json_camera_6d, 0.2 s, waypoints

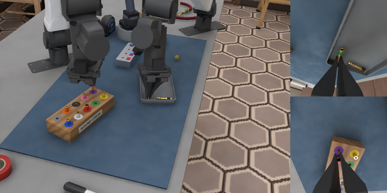R -142 -40 895, -3 80 60, 99 9 -7, 8. L 10 -7 949, -4 97 25, 97 -1 23, 5. Camera 583, 4 -80 -60
{"right": {"position": [-0.142, -0.040, 0.895], "rotation": [0.115, -0.594, 0.796, 0.993, 0.094, -0.073], "gripper": 0.008}, "left": {"position": [0.010, -0.007, 0.949], "rotation": [-0.222, -0.256, 0.941, 0.974, -0.014, 0.226], "gripper": 0.005}}

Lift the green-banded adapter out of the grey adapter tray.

{"right": {"position": [-0.143, -0.031, 0.901], "rotation": [0.115, -0.594, 0.796, 0.993, 0.097, -0.072], "gripper": 0.000}, "left": {"position": [0.007, -0.018, 0.942], "rotation": [-0.245, -0.255, 0.935, 0.967, 0.001, 0.254], "gripper": 0.000}}
